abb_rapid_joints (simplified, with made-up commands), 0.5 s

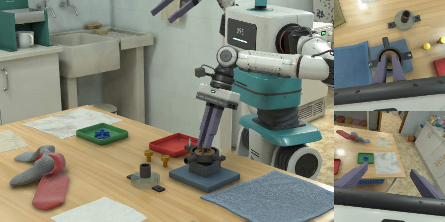R joints 99 124 -37 144 -63 74 19, 301 -360 394, 84 7 -54, 14 -98 10, 128. L joints 79 75 -78 121 -110 83 62, 460 357 114, 34 9 -94, 27 -96 0, 15. Torso joints 392. Base. Camera 1130 1722 668, -36 -89 -29, -93 38 -1
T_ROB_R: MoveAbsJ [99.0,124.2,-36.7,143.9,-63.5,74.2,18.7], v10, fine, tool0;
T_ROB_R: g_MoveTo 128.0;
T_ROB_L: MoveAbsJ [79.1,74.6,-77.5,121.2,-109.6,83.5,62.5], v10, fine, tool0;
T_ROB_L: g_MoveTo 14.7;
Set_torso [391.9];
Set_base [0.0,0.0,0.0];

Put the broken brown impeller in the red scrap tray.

T_ROB_R: MoveAbsJ [98.9,124.1,-36.8,144.0,-63.7,74.1,18.8], v10, fine, tool0;
T_ROB_L: MoveAbsJ [82.4,74.4,-74.3,121.4,-106.2,88.1,61.6], v100, fine, tool0;
T_ROB_L: g_MoveTo 0.0;
Set_base [-0.1,0.0,0.0];
